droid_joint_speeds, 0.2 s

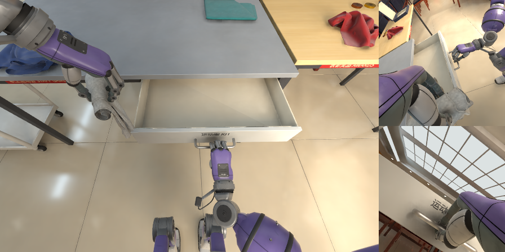R joints 14 26 -46 103 75 53 -64, 397 -88 667, 82 2 -57, 57 1 82, 0, tips 15 42 123, 21 49 125, 5 44 122, -12 49 120. L joints 79 55 -27 122 91 -99 -21, 417 208 919, -5 20 -98, -25 95 21, 26, tips 15 -25 124, 21 -66 125, 4 -67 125, -12 -62 122. Torso joints 329. Base. Head 0 60. Camera 179 0 1192, 50 0 -87, 0 -100 0

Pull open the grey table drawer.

[-0.01, 0.00, -0.01, 0.01, -0.01, 0.01, 0.00, 1.00, 0.000, 0.000, 0.000, 0.000, 0.000, 0.000, 0.000, 0.000, 0.000, 0.000, 0.000, 0.000, -0.01, 0.02, 0.02, 0.03, 0.01, 0.01, 0.01, 0.73, 0.000, 0.000, 0.000, 0.000, 0.000, 0.000, 0.000, 0.000, 0.000, 0.000, 0.000, 0.000, 0.000, 0.012, 0.000, 0.00, 0.00, 0.00]
